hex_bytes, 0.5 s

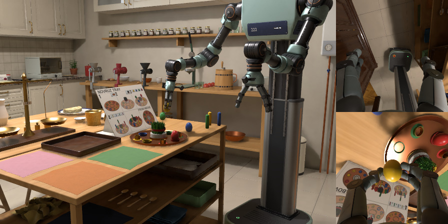R -5 301 1870, -15 99 -1, 4 0 -100, 34, tips 0 -26 145, 12 26 146, -12 25 146. L 355 220 1342, 0 100 0, -69 0 73, 126, tips 0 75 145, 12 -74 147, -12 -74 147. Base. Camera 1226, 0 18 98, 100 0 0

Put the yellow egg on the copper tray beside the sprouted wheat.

5AEC077857B7803613D89800800800800800800800800800800800800800800800000800800800800800800800800800800800800
